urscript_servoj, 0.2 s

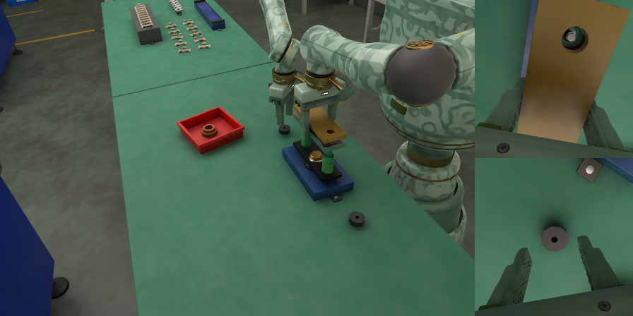R joints 97 47 -125 120 -128 71 -71, 369 -217 62, 0 0 -100, 77 64 0, 52. L joints 94 10 -102 105 -123 94 -24, 371 -16 146, -1 1 -100, 100 -3 -1, 56. Torso joints 353. Base. Camera 774 669 687, -21 -75 -62, -94 33 -8
servoj([1.7009, 0.8141, -2.1856, 2.0999, -2.2285, 1.2353, -1.2466]) # right
rq_move(135) # right
servoj([1.6391, 0.1708, -1.7798, 1.8275, -2.1548, 1.6482, -0.4271]) # left
rq_move(126) # left
set_torso([0.353])
set_base([0.000, 0.000, 0.0000])

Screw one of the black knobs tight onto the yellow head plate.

servoj([1.7004, 0.8143, -2.1859, 2.1014, -2.2304, 1.2353, -1.2448]) # right
servoj([1.6333, 0.1702, -1.7839, 1.8266, -2.1600, 1.6434, -0.4241]) # left
rq_move(150) # left
set_base([0.000, 0.000, -0.0001])
